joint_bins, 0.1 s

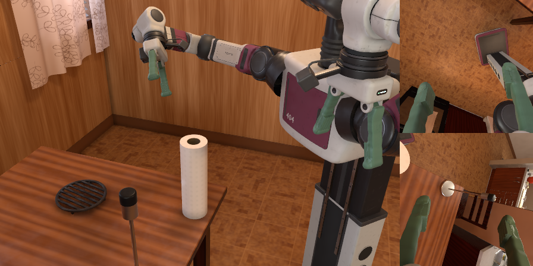R joints 22 83 92 -50 88 -130, 384 -292 1228, 17 74 -65, 46 52 72, 100. L joints 17 144 104 -34 94 -167, 270 287 1326, 0 0 -100, 0 -100 0, 100. Torso joints 823. Camera 703 684 1652, -36 -79 -49, -91 41 -1

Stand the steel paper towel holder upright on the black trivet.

131 107 119 121 124 136 255 129 127 128 127 129 129 255 128
